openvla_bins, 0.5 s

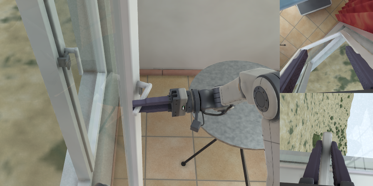R -8 38 941, -99 9 -4, -3 -64 -77, 18. L -38 297 537, 2 65 76, -67 57 -47, 80. Camera 2082, -2 -65 -76

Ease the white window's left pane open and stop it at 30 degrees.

172 147 110 128 142 144 0 128 128 128 128 128 128 255
